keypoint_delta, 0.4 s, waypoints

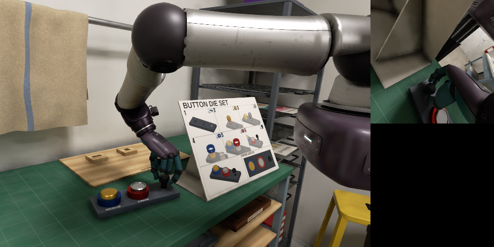R -37 315 673, 0 100 0, 93 0 -36, 33, tips 14 23 124, 24 71 125, 7 71 125, -10 40 64, -21 39 57. Base. Camera 369, 2 22 97, 100 -7 0

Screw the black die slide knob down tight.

R500500498510499458489499544t501504501i500495500m500496501r500500503l500500502 B500500500
